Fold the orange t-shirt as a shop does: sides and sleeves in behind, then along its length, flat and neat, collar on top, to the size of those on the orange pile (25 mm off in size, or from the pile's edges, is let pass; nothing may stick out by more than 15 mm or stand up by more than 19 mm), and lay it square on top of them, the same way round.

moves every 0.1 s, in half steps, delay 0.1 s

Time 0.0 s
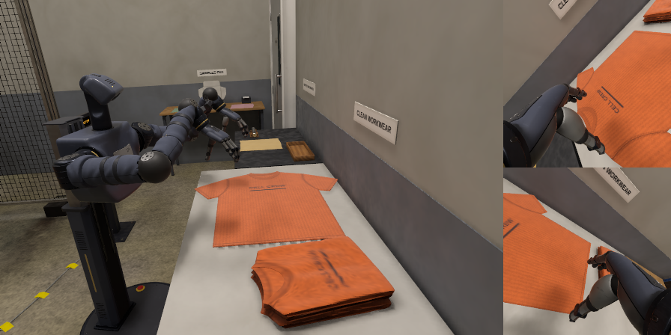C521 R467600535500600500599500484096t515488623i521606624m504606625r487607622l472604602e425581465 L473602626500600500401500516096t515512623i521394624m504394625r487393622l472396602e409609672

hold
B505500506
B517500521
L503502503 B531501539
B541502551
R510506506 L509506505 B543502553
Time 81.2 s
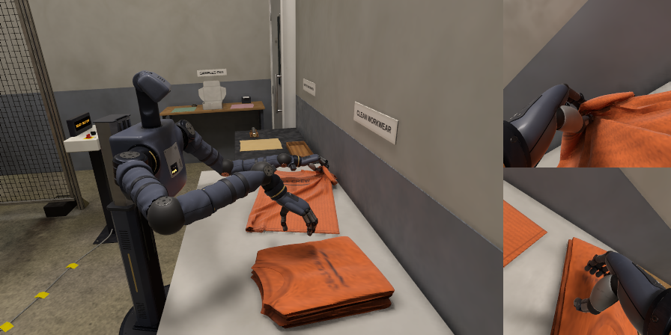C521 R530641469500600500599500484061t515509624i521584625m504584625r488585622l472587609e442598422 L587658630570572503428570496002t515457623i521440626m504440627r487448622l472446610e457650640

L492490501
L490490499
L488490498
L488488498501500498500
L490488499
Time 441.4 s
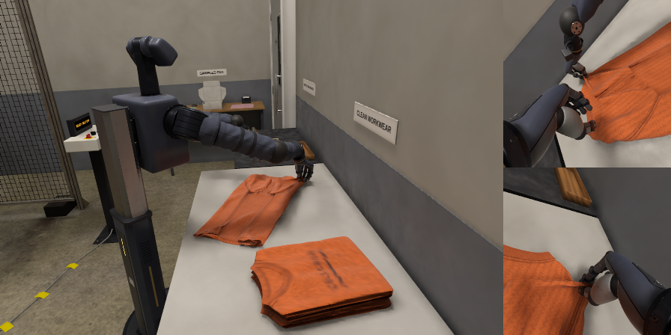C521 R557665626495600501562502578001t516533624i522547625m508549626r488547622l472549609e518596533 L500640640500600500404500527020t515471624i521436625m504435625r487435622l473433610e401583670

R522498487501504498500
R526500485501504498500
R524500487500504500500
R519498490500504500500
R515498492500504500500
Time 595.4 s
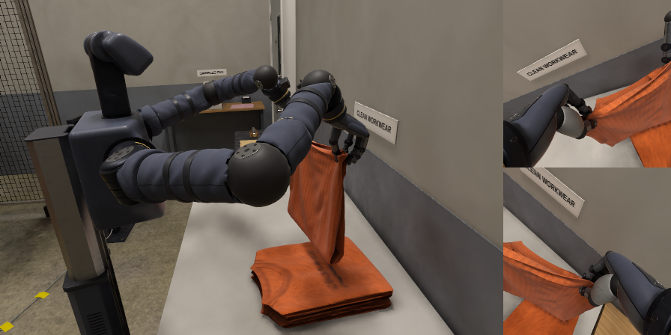C521 R556572440495599516596500529001t515533624i522549625m502547626r488547622l472549609e500547358 L539572488504599484404500472003t518470625i521452625m507451626r487453622l472451609e462541553

B500500462
R497498503 L499500504 B500500469
B500500476
L499498504 B500500483
R502500504498498499500 B500500489
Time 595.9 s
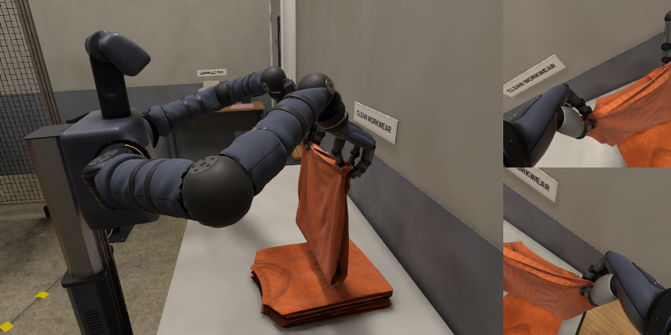C521 R553572421497599517599500517000t514533624i522549625m502547626r488547622l472549609e487547345 L542572470502599484401500484003t518470625i521452625m507451626r487453622l472451609e475541544

L499498504
R499500502
hold
hold
hold
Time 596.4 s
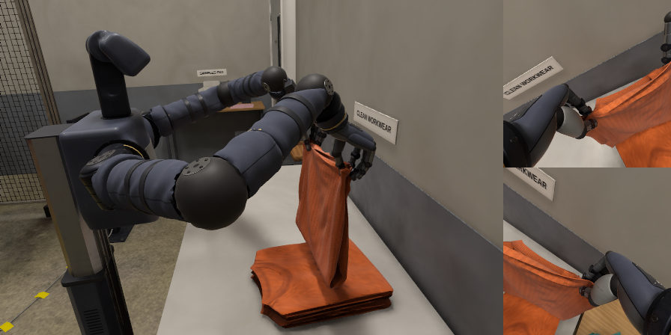C521 R553572419498599516599500516000t514533624i522549625m502547626r488547622l472549609e485547344 L542572469502599484401500486003t518470625i521452625m507451626r487453622l472451609e477541542

hold
hold
hold
hold
hold
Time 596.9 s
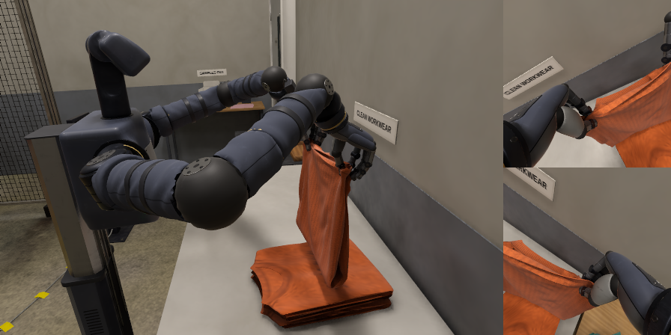C521 R553572419498599516599500516001t514533624i522549625m502547626r488547622l472549609e485547344 L542572469502599484401500486003t518470625i521452625m507451626r487453622l472451609e477541542

hold
hold
R506500502 L506500502501500498500
R513498503500500497500 L513500503500500497500
R519498506501500496500 L517502504500500497500
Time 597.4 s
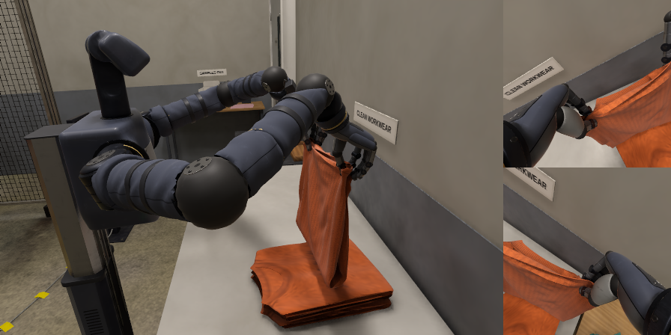C521 R554572420498599516599499516000t514533624i522549625m502547626r488547622l472549609e485547344 L543572469503599484401501485003t518470625i521452625m507451626r487453622l472451609e477541542

R522500505501500496500 L519500506501500496500
R523500504501500496500 L522500505501500496500
R525498505501500496500 L522500505500500494500
R527498505501500496500 L525500505501500493500
R529498506500500494500 L528500508
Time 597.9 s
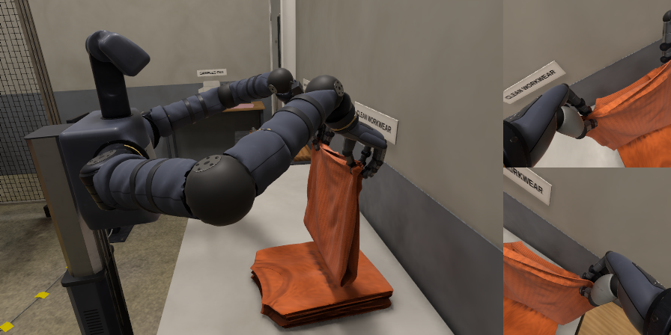C521 R561572421502598517598495517000t514533624i522549625m502547626r488547622l472549609e487547346 L549572470507598484401505485003t518470625i521451625m507451626r487453622l472451609e478543541

R530498507501500493500 L529500509501498496500
R533500507501500493500 L530500507501498493500
R533500507501500493500 L530500507501500493500
R533498507502500494500 L530500507501500493500
R535498506502500494500 L530502507501500493500
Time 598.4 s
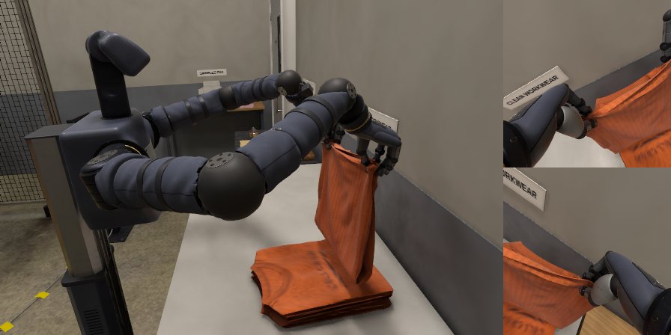C521 R570572423508598518598489517000t514533624i522550625m502547626r488547622l472549609e491548350 L558572472513598486402510485003t518470625i521451625m507451626r487453622l472451609e479544539

R536500507501500493500 L532502509501500493500
R535500508501500493500 L535500508501500493500e503498490
R533500507501500493500 L533500507500500494500
R533500507501500493500 L530502507500498494500
R535500506501500493500 L530504507501500493500
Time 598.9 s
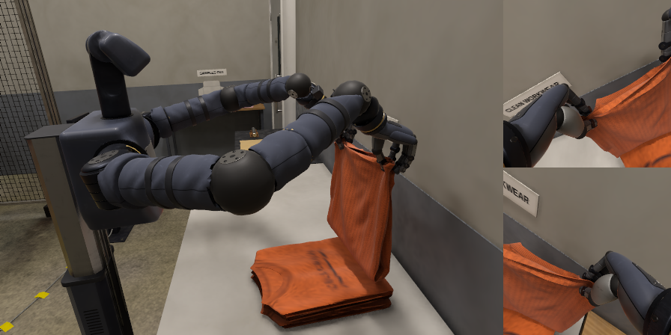C521 R580572425513597519597483517000t514533624i522550625m502547626r488547622l472549609e494549355 L568573474518597486403516485003t518470624i521451625m507451626r487453622l472451609e480545537

R535502508 L532502509502500494500
R533504507501500496500 L532502509502498494500
R530504507502500494500 L529504506500500494500
R530502505501500493500 L527506505500500494500
R527502505 L526504506
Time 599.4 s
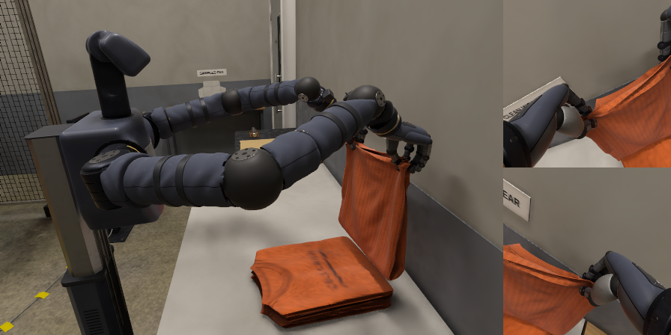C521 R590573427518596520596479517000t514533624i522550625m502547626r488547622l472549609e498550361 L577574476523596487403521484003t518469624i521451625m507451626r487453622l472451609e482547533

R525502505501500496500 L523504507501500496500
R523502507501500496500 L522504505500500494500
R522502505501500496500i497481491 L519504506501500496500
R517500504 L517502504501500496500
R514500502500500497500 L515502504
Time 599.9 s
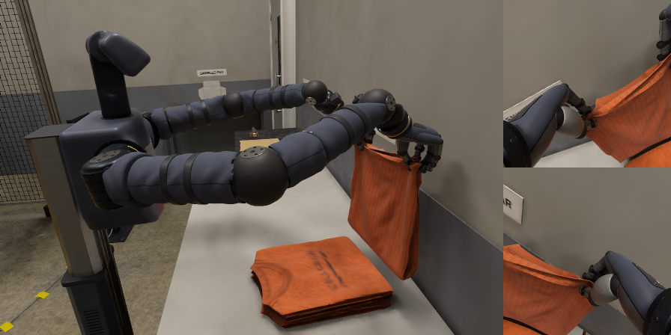C521 R597574429521596521595475517000t514533624i522550626m502547626r488547622l472549609e501551366 L583576478527596488404525484003t518469624i521451625m507451626r487453622l472451609e483549529

Rt504529488
R502500501 L502498501
hold
hold
hold
hold
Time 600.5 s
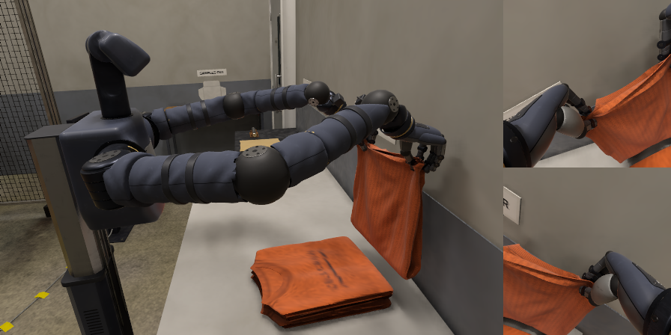C521 R598574429522595521595474518000t515533624i522550626m502547626r488547622l472549609e501551368 L585576478528595488405526484003t518469624i521451625m507451626r487453622l472451609e484550528

R498498499
hold
hold
hold
hold
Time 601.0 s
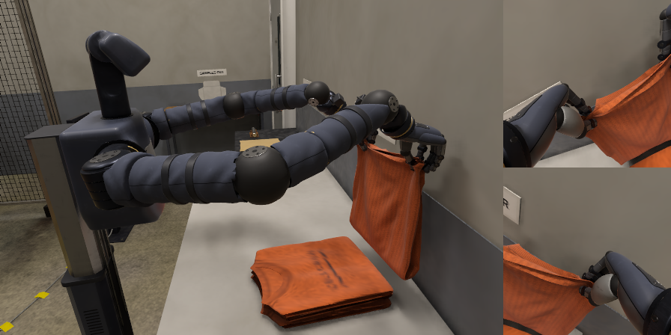C521 R598574429522595521595474517000t515533624i522550626m502547626r488547622l472549609e501551367 L585576478528595488405526484003t518469624i521451625m507451626r487453622l472451609e484550528

hold
hold
hold
R497508503 L497508503
R498516506 L498516506
R498522506 L498520509
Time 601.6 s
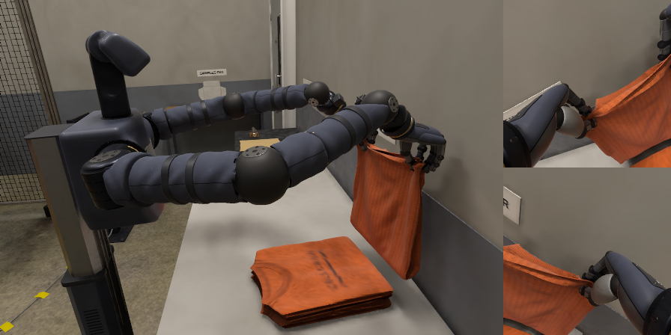C521 R598575429522595521595474517000t515533624i522550626m502548626r488547622l472549609e501551367 L585577478528595488405526484003t518469624i521451625m507451626r487453622l472451609e484550528

R498524506 L496522507e497504513
R495524503 L493524505
R492524501 L492524504501498498500
R488526498e495504488 L489526501
R484526497 L483526499500500500500
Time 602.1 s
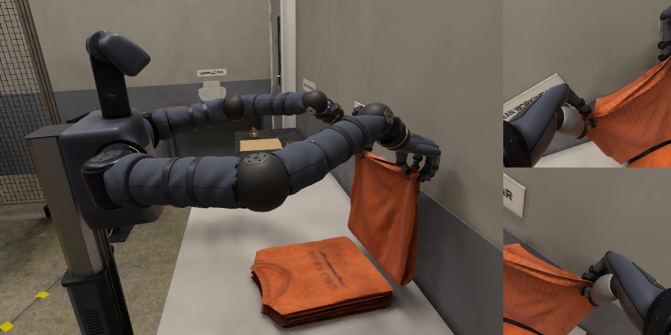C521 R597581431522595521595474518000t515533624i522550626m502548626r488547622l472549609e501554366 L584583480528595488405526484003t518469624i521451625m507451626r487453622l472451609e483553532

R479520498 L479522498
R473516495501500498500 L474516496
R465510492 L465510494500500497500
R459508489501500496500 L460506492501500496500
R458510491 L461508491501500496500
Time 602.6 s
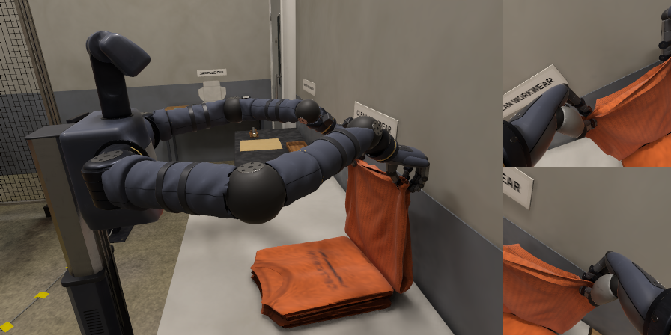C521 R592587430523595521595473517000t515533624i522550626m502548626r488547622l472549609e498556360 L579589479529595488405527484003t518469624i521451625m507451626r487453622l472451609e482555537

R458512491501500496500 L461510491501500496500e491500523
R461516491 L461514491501502496500e492498522
R461518491500500497500 L462518492
R461522491501500496500 L464522490500500497500
R459524489501500496500 L464524493501500496500
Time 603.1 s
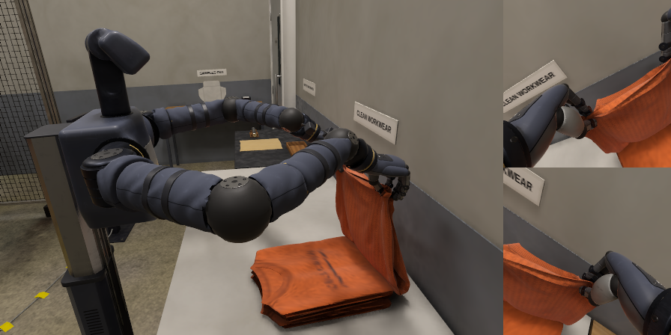C521 R580591427527594522594469517000t515533624i522550626m502548626r488547622l472549609e492557350 L567592476533594489406531484003t518469624i521451625m507451626r487453622l472451609e479556543

R459524489501498496500 L462524492501500496500
R461524491 L464524490501500496500
R461526491500500497500 L462526492501500496500e496508507
R461526491501500496500 L462526492
R461528491501500496500 L462526492500500497500
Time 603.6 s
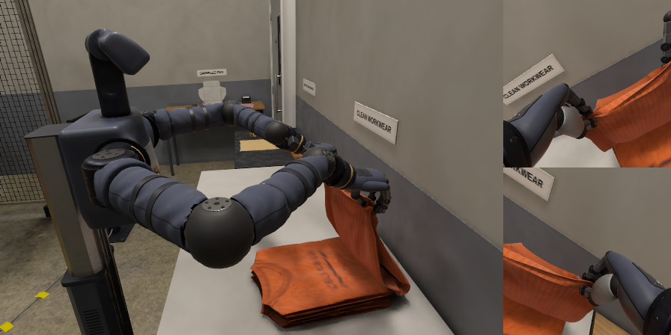C521 R569598424531592523592465517000t515533624i522550626m502548626r488547622l472549609e485562342 L557599474538592490408536484003t518469624i521451625m507451626r487453622l472451609e478560547

R461528491 L464528490501500496500
R461532491500500497500 L462530492501500496500
R461532491501500496500 L464532493501500496500
R461532491501500496500 L465532492
R461532491 L464530490500500497500e499514502
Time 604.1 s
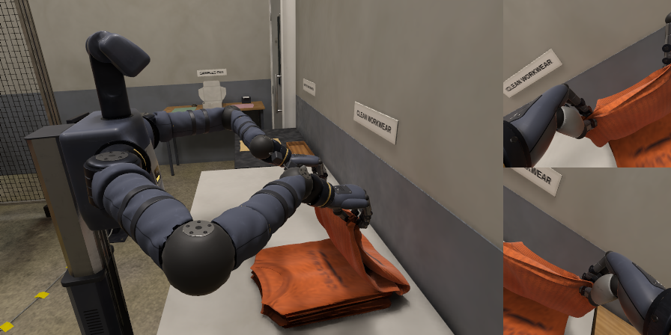C521 R558606422535591523591461517000t515534624i522550626m502548626r488547622l472549609e479567336 L547607471541591490409539484003t518469624i521451625m507451626r487453622l472451609e477566548

R462532489500500497500 L465530492501500496500
R464530490501500496500 L468530491
R474522494 L475524492501500498500
R483514496 L484514497
R487512500500500500500 L488512498
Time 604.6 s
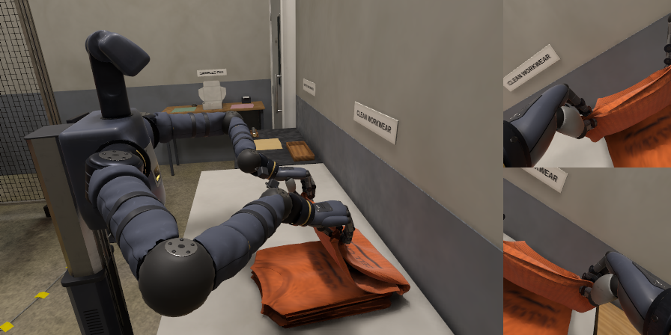C521 R549614419538589524589458516000t515534624i522550626m502548626r488547622l472549609e473570332 L538615469544589491411542485003t518469624i521451625m507451626r487453622l472451609e477570548

R486512504501498498500e487534497 L488510498500500497500
R486510501e477560496 L487510497
R487512494e471568497 L487510497
R487510497500500497500e469576503 L487512497
R485512496e462584507 L487512497501500498500
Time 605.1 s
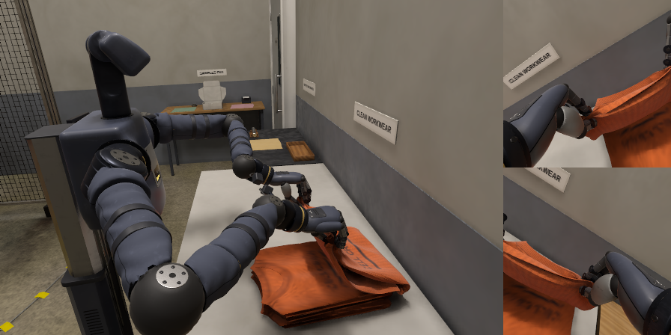C521 R545618419538589525589457517000t515534624i522550626m502548626r488547622l472549609e468581331 L535618468545589491411543485003t518469624i521451625m507451626r487453622l472451609e477573547

R485512496e460584513 L487512497
R485512496500502497500e458584519 L485512496
R484516494e444602532 L481516494500500497500
R475524492501500496500e421630556 L475524495501500496500
R468532489501502496500e403634575 L471530494501500496500
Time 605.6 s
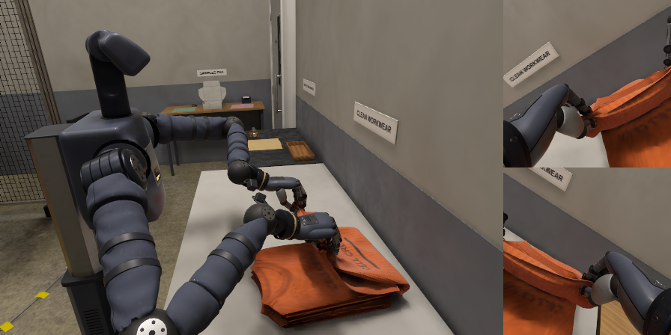C521 R541621418540588525588455517000t515534624i522550626m502548626r488547622l472549609e456605336 L531622467546588491412545485003t518469624i521451625m507451626r487453622l472451609e477576546

R468532486501502496500e403610581 L470530493501500496500
R468530489e414578574 L470530493
R471530491498502496500e424554562 L473528495500500497500
R472530492498502496500e432536547 L474528494500500497500
R472530492500500497500e439522535 L474528494500500497500
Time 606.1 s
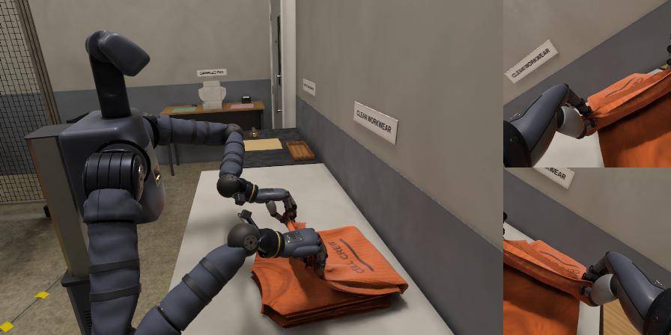C521 R533629415543587526587453516000t515534624i522550626m502548626r488547622l472549609e431632355 L524630465549587492413548485003t518469624i521451625m507451627r487453622l472451609e477582544

R472528492e445512524 L474528494501500498500
R474526494e450506518 L477526493501500498500
R477526493500500497500e454504514 L478526495
R478524495e457500511 L480526496501500498500
R478524495e464498509 L481524494
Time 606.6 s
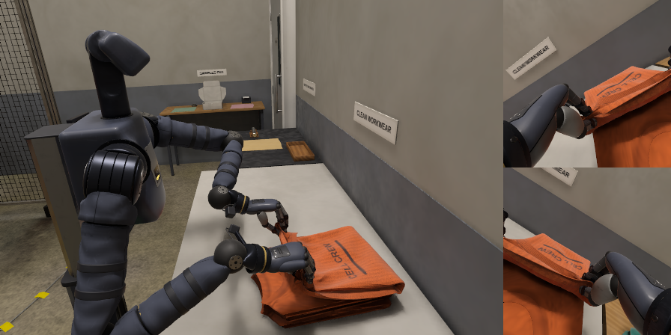C521 R526638413545586525585450516000t515534624i522550626m502548626r488547622l472549609e416635362 L517638463551586492414550485003t518469624i521451625m507451627r487453622l472451609e476589541

R481522494e466496506 L481522494
R481522494 L483522496
R483520496 L485520496
R485518496 L487518497
R488516495 L487516497
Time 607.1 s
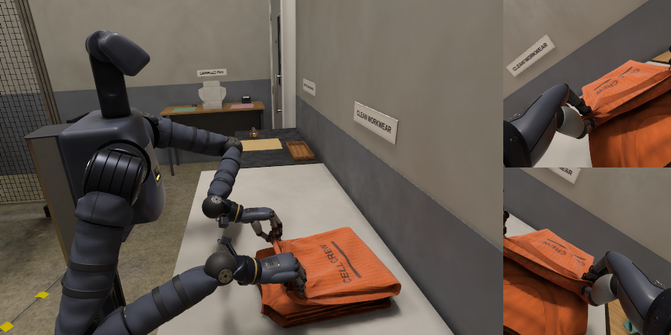C521 R520644412545585525585450516000t515534624i522550626m502548626r488547622l472549609e407634363 L512644462551585492415550486003t518469624i521451625m507451627r487453622l472451609e475594539

R490512497 L491512498
L496506499
hold
R500500500
hold
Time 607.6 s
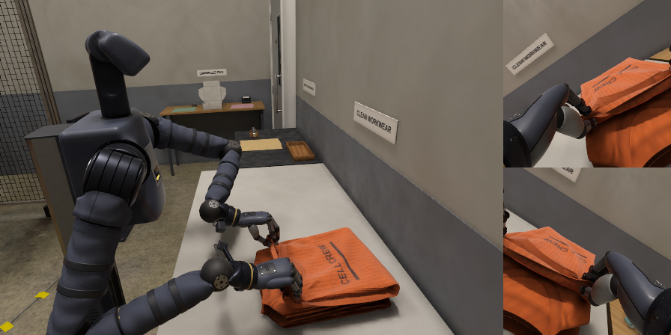C521 R518647411545585525585450516000t515534624i522550626m502548626r488547622l472549609e404633363 L510647461551585493415550486003t518469624i521451625m507451627r487453622l472451609e474596538

hold
R496504499e492504509 L496504502498500499500
R494510498500502500500 L492508501
R491514498 L490512499
R491514498 L491514498499502502500
R491514498500500503500 L493512499e488518505
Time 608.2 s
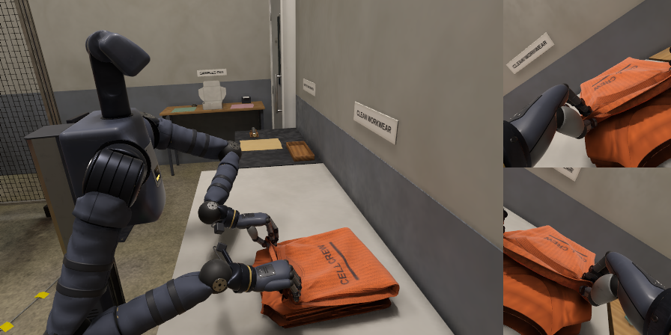C521 R517649411546585525585450515000t515534624i522550626m502548626r488547622l472549609e402634365 L509649461552585492415550485003t518469624i521451625m507450627r487453622l472451609e474597538

R494512498 L494510500500500503500e485522508
L496508499
R498506499
hold
hold
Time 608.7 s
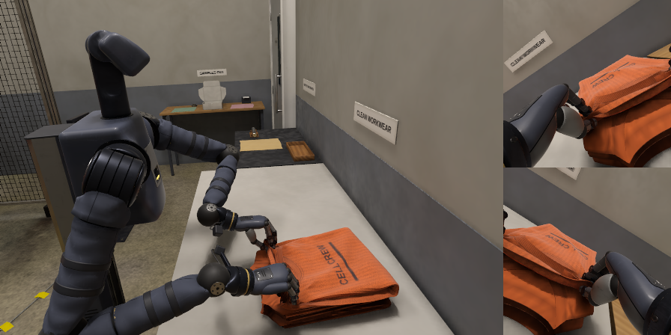C521 R516650411545585525585450515001t515533624i522550626m502548626r488547622l472549609e401633365 L508651461551586491414549486003t518469624i521451625m507450627r487453622l472451609e472601539

R498504499499500504500t504528489 L499502502500500503500t500469488
R496506499498498509500t503524491i498486494m503494496r499504500l499503500 L497502500498500509500t500474491i499513494m498508495r500497500l499497501
R494506498496498515500t501507498i499503500m502508499r498514501l498514502 L496502499498500514500t498491497i500496500m498493499r499487501l498486502
R494504498497500519500t500488501i500520501m500523500r498527501l499526501 L494502498499500517500t497510500i500480501m498479499r499478501l499474501
R496502499498500521500t499482501i497524500m500524499r499526500l501526499 L493500499497500519500t497517501i500474500m499478499r500477500l501474499
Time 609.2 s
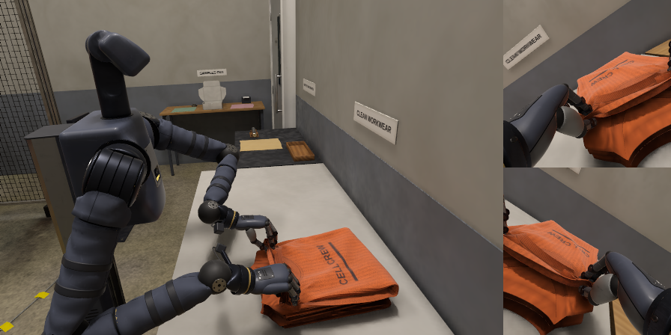C521 R516651410541588524588455517003t516534624i525551626m504552627r487551622l471553610e402633363 L507651461546588491412545485005t518468624i522449626m505447627r487449622l471447610e471600539

R496498499496500520500t499479501i497524498m501521499r501517499 L494498500496500520500t498519500i499476498m499483498r501485499
R496496499496500520500t500489500i496518497m502515498r502508499l502508499e539496475 L494496498495500522500t499510500i499482498m499488499r501492499l502492499
R496498499496500523500t500497499i497509498m501505499l501503500e548488462 L494496498496500523500t500502499i498489497m500495499r501494499e504484508
R496498499495500525500i500500501m499500500 L494496498496500523500t500499500i500499500m500499500
R494498500496498523500t500501500i501496501m499497501e553488469 L494498498496500523500i500504501
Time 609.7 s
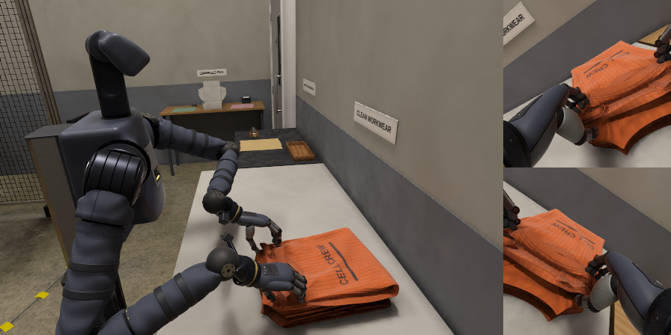C521 R513651410522595521595474517051t515515625i520582624m505580624r487578622l472580610e412632357 L505651460528595488405526484050t515485624i520418624m504421625r487425622l472421609e472598542

R494496500496498523500t500503500i501500501m500501501r500498500l500498500e555480460 L494500500496500523500i501505502r500499500
R496496499496500520500t500509499i501499500m501500500 L494498500496500520500
R497498497497500519500t501514498i500496500m500499499r500497500e545484475 L496498499497502519500
R496500499497500516500m500497499l500499500e542480472 L496500499497500516500i500501500
R497500500497500513500t500506500r500497500l500498500e534482479 L497498497497500513500
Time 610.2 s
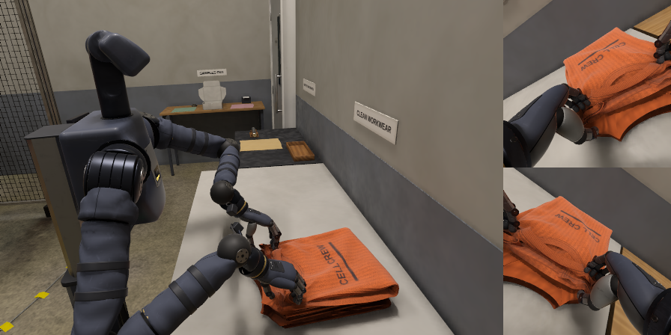C521 R511651409501599517598496518037t516526623i521577625m504578625r487576622l472578610e425628349 L502651460506599484401504484046t515484624i521422625m504422625r488422622l473420609e472596544

R497500500t499500501m500497501r500496500l500496500 Lm500500501
R498500499500500503500t499498501 L499500502
Rr500496500l500496500
Ri500499500m500498500r500497500 Lm500501500
Rt500498500
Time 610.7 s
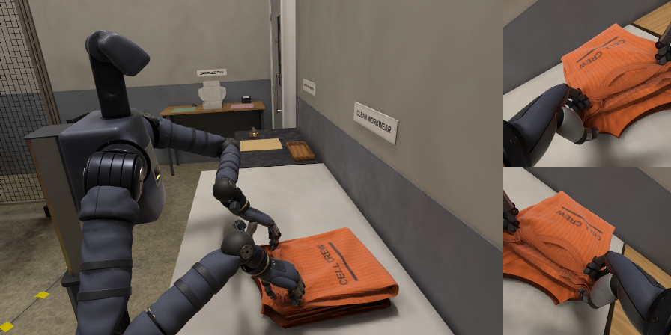C521 R511651409496599516598501518033t515527624i521575625m504575626r487572622l472573610e430626347 L502650460502599483401499484046t515484624i521423625m504422626r488422622l473420609e472595544

hold
R500502500r500499500l500499500 L500502500
hold
Ri500501500 L498502499m500501499
hold
Rt500499501 Lm500501500
hold
R497500500 L497500500500500503500
R493500499500500503500 L494500498m500502500
R490500497499500504500i500499500r500499500 L491500498500500506500
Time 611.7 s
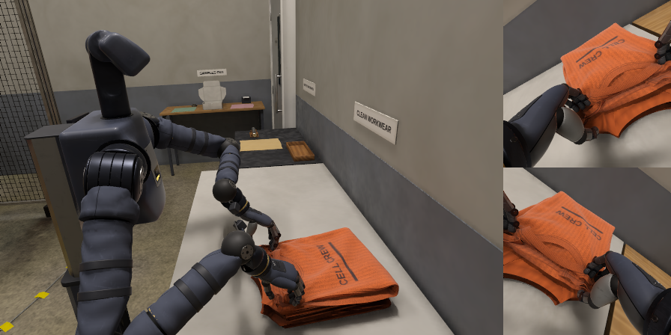C521 R511651409496599516598501519036t515525625i521575625m504574626r487570622l472572610e429626347 L501651459501599483401499484046t515484624i521423625m504422625r488422622l473420609e472596544

R487500497498500506500t500494500i501500500m500501500r500506499l500506500 L487500497499500507500
R486500498499502507500t500492500i500502500m500503500r500509499l500508500 L484500497499500507500
R486498498499502507500m500504500r500507500 L484502497499500507500
R484498497498500509500i500502500 L484500497499500507500
R483500496498500509500 L483500496498500509500e503496497
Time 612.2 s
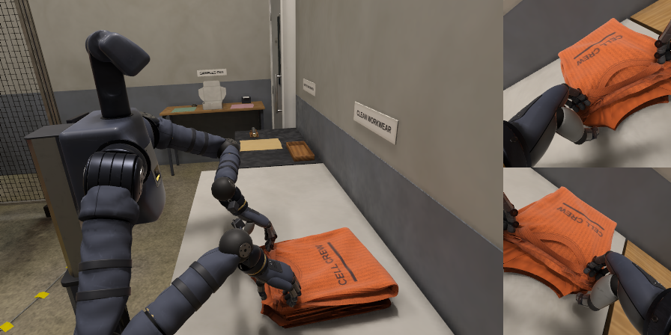C521 R507651409491598515598506518045t515518625i521577625m504578626r487578621l472579610e429625345 L498651459496598483402493484045t515484624i521423625m504424625r488422622l473420609e472596544

R481500497498500509500m499499499 L480500496499500510500
R480500496499500510500 L480498496499500510500m500500499
R478500495499500510500m499498499 L478500495498500509500
R475500495498500509500m500497500 L475500495498500509500m500499500
R475500495498500509500e491498498 L474500494498500509500
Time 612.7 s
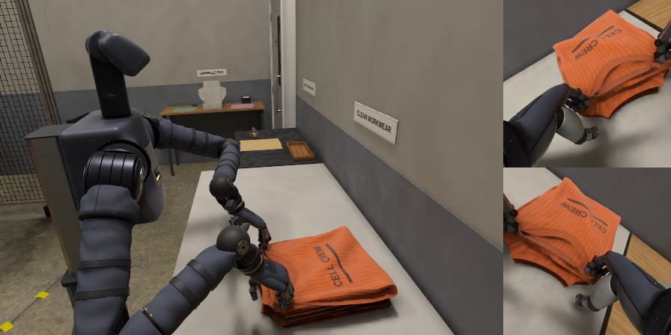C521 R501650408483597514597515518047t515517625i521578625m503579625r487578622l472579610e430623344 L492651458488598482402485484045t515484624i521423625m504424625r488422622l473420609e472596543

R474502494498500509500 L474500494498500509500
R477500496499500507500 L475500495499500507500
R480496496499500507500 L480496496500500506500
R484490497499500507500 L484488497500500506500
R488478498m500501500 L490478497499500504500
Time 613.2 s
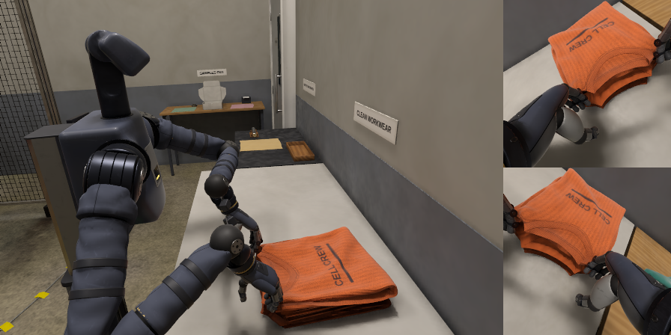C521 R495650406475596512596522517046t515517625i521578625m504577625r487578622l472579610e427622342 L485650456481596481404478484046t515484624i521423625m504423625r488422622l473420609e471598543

R496472499 L494474498
R500474500e516500500 L497476500
R504478501e516502503 L504478501
R507480504e519500503 L509478502
R510480503e520500501 L512480502501500498500
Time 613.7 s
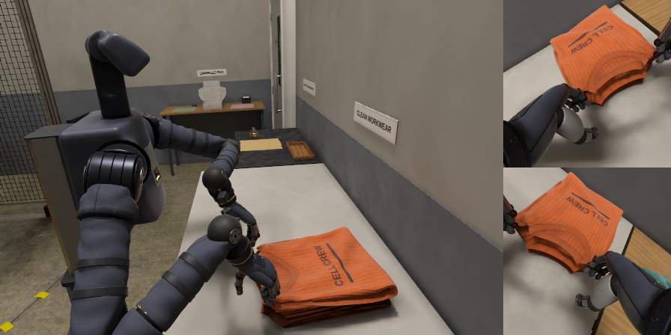C521 R493644406474596512596524517046t515517625i521578625m504578625r487578622l472579610e430621341 L484644456479596480404476484046t515484624i521423625m504423625r488422622l473420609e472596542

R513482503500500497500e520500501 L513482503500500497500
R516484503501500496500e517500501 L516484503500500497500
R516484503501500496500e519502503 L517486504501500496500
R517486504501500496500e517502504 L517486504501500496500
R519488503501500496500e516502506 L517488504501500496500
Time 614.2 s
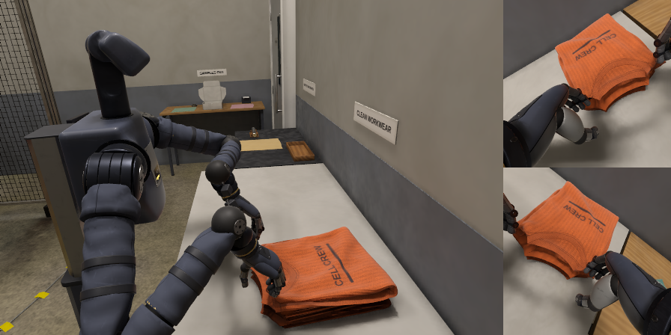C521 R497640407476596513596522517046t515517625i521578625m504578625r487578622l472579610e436621342 L487639456481596480404478484046t515484624i521423625m504423625r488422622l473420609e474592543

R519490503501500496500 L519490503501500496500
R517492504501500496500 L517492504501500496500
R513494503 L513494503500500497500e502490504
Le503490503
hold
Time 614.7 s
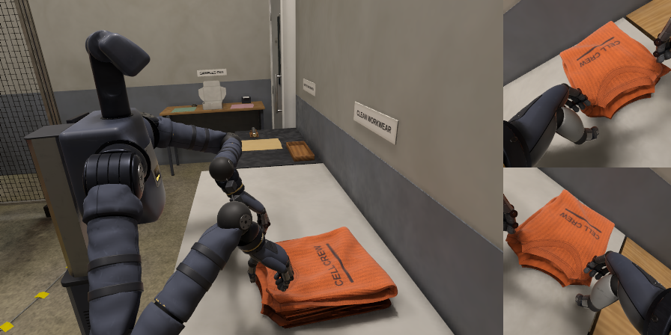C521 R502637408480597513597518517046t515517625i521578625m504578625r487578622l472579610e440621343 L492637457485597481403482484046t515484624i521423625m504423625r488422622l473420609e474590544

hold
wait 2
Li500499500
Lt516494501i501489500m500495501r500499500
Lt541472493i502467495m500479503r499489501l499496499
Lt552450477i504447481m500455498r498466498l495483495
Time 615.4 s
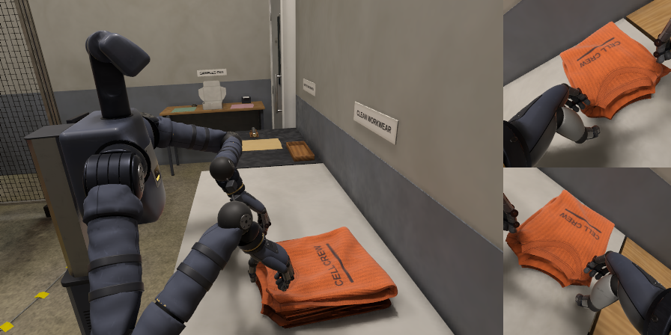C521 R502636408480597513597518518046t515517625i521578625m504578625r487578622l472579610e440621343 L493637458485597481403482484048t524481625i522416626m504420626r488421622l473420609e475589544

Lt537435460i504452477m500441485r496448487l491471489
Lt505437455i504467477m500452480r496448476l490465480
Lt486458470l493477485
Lt484478485i501493493m501489491l497489490
Lt491494497m501492492r499495495l498495495
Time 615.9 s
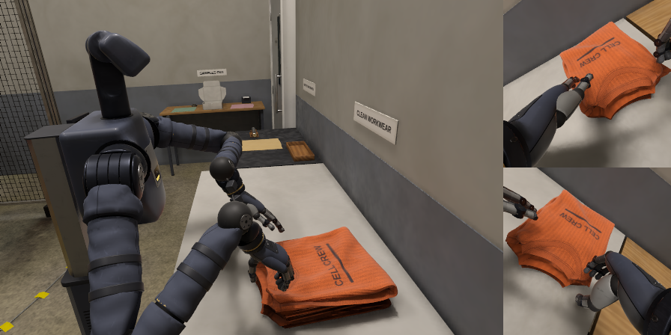C521 R502636408480597513597518518046t515517625i521578625m504578625r487578622l472579610e440621343 L493637458485597481403482484029t562400576i527358599m504354609r483358601l461381591e475589544

Lt496498500
Rt516507500i500511500m500504501r500501500 Lt498499500m500496496l499497496
Rt541526493i502533495m500521503r499512501l499504499
Rt552548478i504554481m500544498r498534497l495517495 Ll500500499
Rt537564461i505548477m501559485r496552487l491529489 Lt501501500l500501501
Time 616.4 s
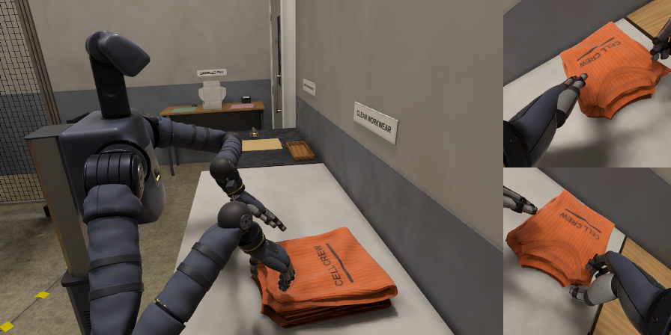C521 R502637408480597513597518517050t543530623i522599624m503591628r487585623l472582609e440621343 L493637458485597481403482484029t556396574i527356597m505346602r482355598l460379588e475589544

Rt501566454m501548480r496551476l490535480 Ll500498497
Ri502511491l493523485 Lt500500501
Rt484521486i501508492m500511491r499514488l497511490
Rm500508492r500505495l499506494
R502500501t497500501i500503496r500502498l499504495 L502498501
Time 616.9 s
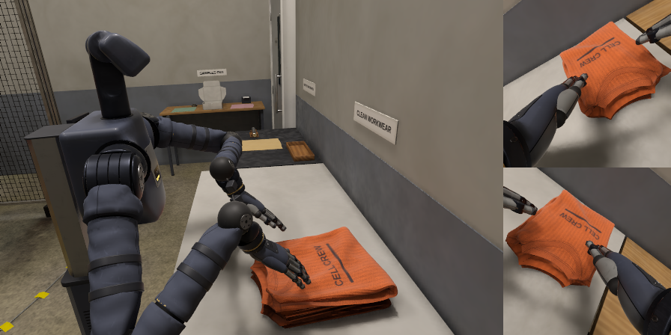C521 R502636408480597513597518517027t557603574i527642599m504648607r482643599l461619590e440621343 L493637458485597481403482484030t556396575i527356597m505346602r482355598l461380589e475589544

R509498502500496494500t499500500 L509496502501502496500
R517494501499494492500 L516494503502504491500
R521492502499492489500 L521492502505504488500
R526492504500492487500 L523492504505504488500
R527494502500492487500 L526494504505504488500
